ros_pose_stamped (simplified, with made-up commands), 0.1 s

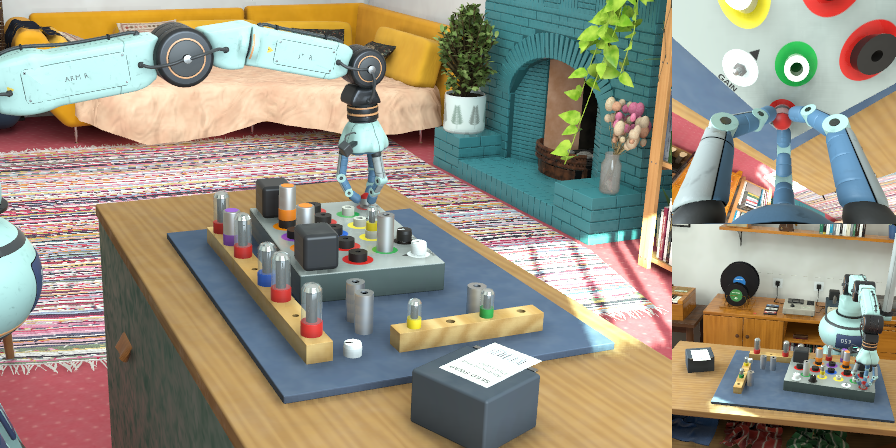R 717 12 87, 5 0 -100, -26 97 -2, 18, tips 0 -19 146, 14 7 147, -16 9 146. Base. Camera -60 -1744 646, 36 88 -31, 93 -37 1
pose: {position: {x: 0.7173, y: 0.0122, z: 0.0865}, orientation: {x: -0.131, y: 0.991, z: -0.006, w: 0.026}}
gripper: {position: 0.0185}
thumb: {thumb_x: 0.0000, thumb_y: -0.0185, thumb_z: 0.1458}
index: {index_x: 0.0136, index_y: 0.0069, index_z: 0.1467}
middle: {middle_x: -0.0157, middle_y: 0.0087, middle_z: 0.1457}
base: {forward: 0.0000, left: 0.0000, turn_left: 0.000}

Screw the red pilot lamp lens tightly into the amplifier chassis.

pose: {position: {x: 0.7182, y: 0.0128, z: 0.0825}, orientation: {x: -0.131, y: 0.991, z: -0.005, w: 0.026}}
gripper: {position: 0.0033}
thumb: {thumb_x: 0.0000, thumb_y: -0.0075, thumb_z: 0.1408}
index: {index_x: 0.0034, index_y: -0.0010, index_z: 0.1410}
middle: {middle_x: -0.0051, middle_y: 0.0019, middle_z: 0.1401}
base: {forward: -0.0001, left: -0.0001, turn_left: 0.000}
